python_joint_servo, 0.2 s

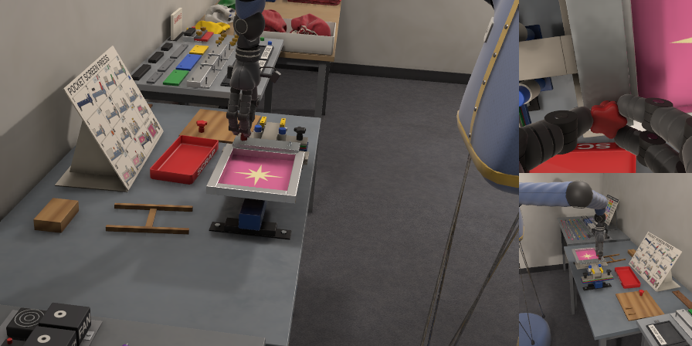R joints 99 51 -110 117 -76 -1 77, 663 -296 166, 0 0 -100, 22 98 0, 19, tips 0 -22 176, 15 20 177, -15 19 177. Torso joints 781. Base. Camera 487 1346 801, 7 -90 -42, -99 -10 5
arm.servo_j([1.731, 0.885, -1.928, 2.035, -1.321, -0.019, 1.350])
arm.gripper.move(0.019)
arm.move_thumb(0.000, -0.022, 0.176)
arm.move_index(0.015, 0.020, 0.177)
arm.move_middle(-0.015, 0.019, 0.177)
torso.move(0.781)
base.move(0.000, 0.000, 0.000)

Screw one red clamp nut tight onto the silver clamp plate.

arm.servo_j([1.711, 0.891, -1.902, 2.036, -1.336, -0.025, 1.785])
arm.gripper.move(0.004)
arm.move_thumb(0.000, 0.004, 0.164)
arm.move_index(0.015, -0.001, 0.169)
arm.move_middle(-0.015, -0.002, 0.169)
torso.move(0.783)
